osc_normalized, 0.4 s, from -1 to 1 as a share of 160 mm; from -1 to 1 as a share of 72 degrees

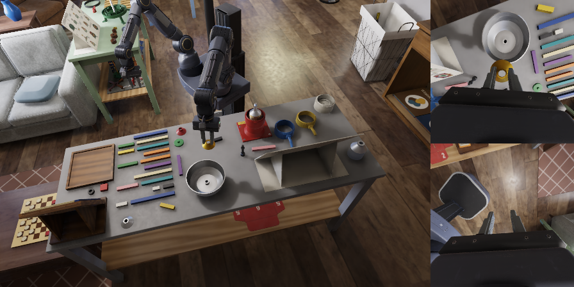R 459 -157 153, 0 0 -100, 83 -56 0, 36. L 436 547 239, 16 14 -98, 64 -77 0, 26. Base. Camera 811 1187 1151, -34 -52 -78, -78 62 -8

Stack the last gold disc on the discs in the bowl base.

[-0.001, -0.002, 0.000, 0.000, 0.000, 0.000, 0.35, 0.012, -0.347, 0.218, 0.002, -0.003, -0.171, 1.00, 0.000, 0.000, 0.000]
